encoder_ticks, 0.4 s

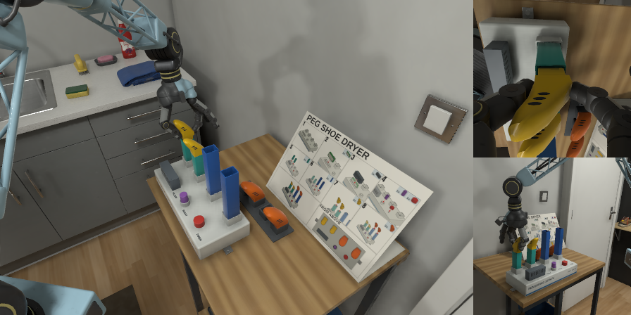R joints 11 31 5 96 -12 56 50, 726 -135 209, -6 -13 -99, 65 -76 5, 34, tips 0 -29 175, 30 95 176, 0 28 178, -30 95 176. Torso joints 479. Base. Camera -33 -448 753, 75 15 -64, 17 -99 -3
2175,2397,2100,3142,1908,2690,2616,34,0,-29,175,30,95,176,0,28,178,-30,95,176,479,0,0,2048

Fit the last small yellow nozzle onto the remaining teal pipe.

2134,2408,2077,3141,1863,2695,2665,19,0,11,155,30,95,176,0,-32,139,-30,95,176,479,0,0,2048
